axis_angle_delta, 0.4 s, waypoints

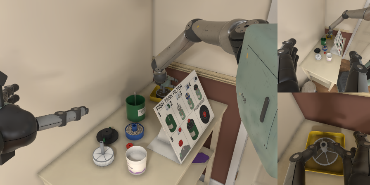R 301 -854 925, -13 -74 -66, -99 17 0, 10, tips 0 -15 144, 23 78 145, 0 13 146, -23 78 145. L 579 85 1435, -15 -95 -29, -98 18 -7, 126, tips 0 76 145, 23 -74 147, 0 -74 147, -23 -74 147. Base. Camera 364 466 1713, 6 -84 -54, -100 -5 -3

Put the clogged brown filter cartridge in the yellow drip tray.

right position: 0.0 0.0 0.1; gripper: 1.3; thumb: 0.0 -0.2 0.0; index: 0.0 0.0 0.0; middle: 0.0 0.1 0.0; ring: 0.0 0.1 0.0
left position: 0.0 0.0 0.0; rotation: -0.76 -0.65 -0.03 0.1
base: 0.0 0.0 0.0
